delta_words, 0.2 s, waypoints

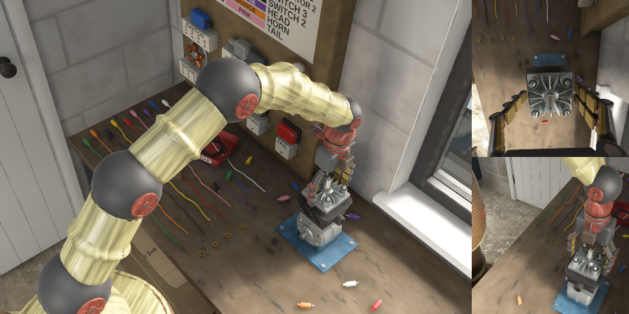R 260 1086 893, 0 100 0, 76 0 65, 104. Base. Camera 1306, 1 73 68, 100 -2 0

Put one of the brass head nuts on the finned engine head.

R up 27 away 1 cw 1 B501501500
